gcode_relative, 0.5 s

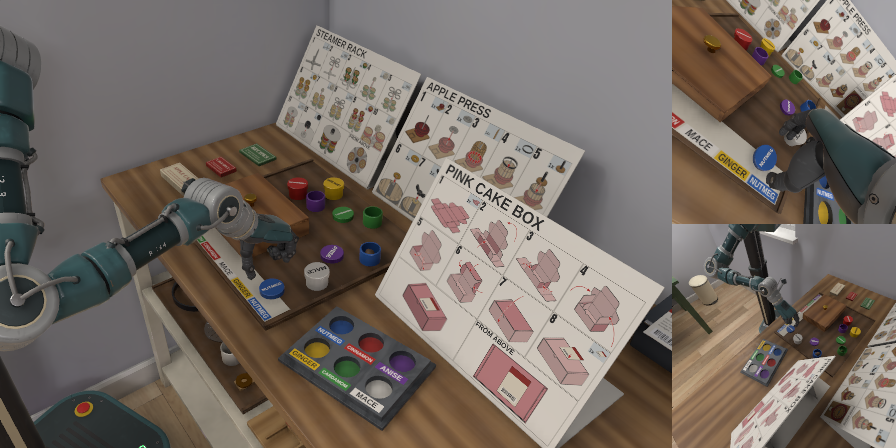R 303 -425 80, 0 -1 -100, 97 -25 0, 61, tips 15 8 125, 24 84 126, 7 85 125, -10 40 66, -22 39 59. Base. Camera -353 -976 812, 68 42 -60, 53 -85 1

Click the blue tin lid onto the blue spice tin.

G91 G1 X1.5 Y-1.0 Z-53.0 A0.0 B0.0 C0.0 S61.1
